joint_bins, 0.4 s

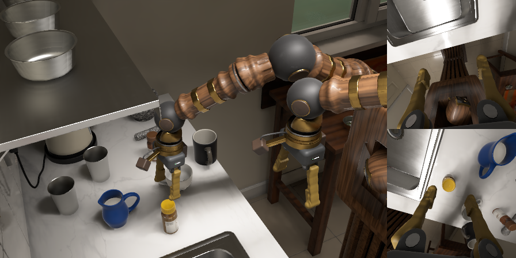R joints 130 -12 -27 84 41 -50 -43, 563 -302 166, 13 1 -99, 14 -99 1, 62. L joints 155 -7 51 93 -17 -65 57, 360 -55 308, 0 1 -100, 0 -100 -1, 100. Torso joints 483. Camera 763 413 924, -29 -73 -62, -91 40 -5

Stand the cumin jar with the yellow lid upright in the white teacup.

123 128 131 127 129 133 129 159 128 128 128 128 128 128 128 255 128
